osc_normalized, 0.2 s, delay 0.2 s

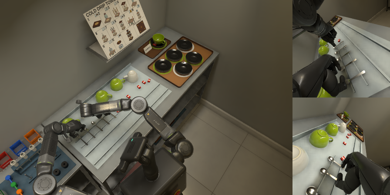R 611 -66 81, 0 0 -100, 15 -99 0, 9, tips 18 30 106, 18 64 107, 6 43 74, -10 40 66, -22 39 60. L 600 126 79, -1 0 -100, -15 99 0, 8, tips 17 -30 106, 18 -64 108, 7 -43 74, -10 -40 66, -21 -39 60. Base. Camera -109 204 1284, 43 -39 -81, -67 -74 0

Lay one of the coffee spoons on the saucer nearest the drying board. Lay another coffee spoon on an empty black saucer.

[0.001, -0.004, -0.001, 0.000, 0.000, 0.000, 0.82, 0.000, 0.000, 0.000, 0.000, 0.000, 0.000, 0.000, 0.000, 0.000, 0.000, 0.000, 0.000, 0.000, 0.000, 0.000, 0.001, -0.003, 0.000, 0.000, 0.000, 0.000, 0.83, 0.000, 0.000, 0.000, 0.000, 0.000, 0.000, 0.000, 0.000, 0.000, 0.000, 0.000, 0.000, 0.000, 0.000, 0.000, 0.000, 0.001, 0.000]
